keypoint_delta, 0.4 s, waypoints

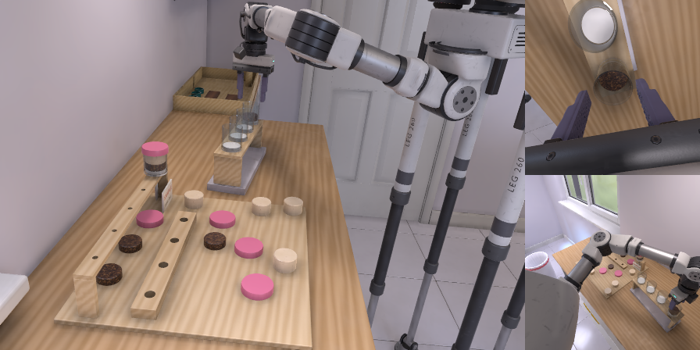R -8 326 1257, 0 100 0, -97 0 24, 57. Base. Camera 515, 3 42 91, 100 -7 0

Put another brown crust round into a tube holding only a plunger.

R492469423503501492498500508 B501500500
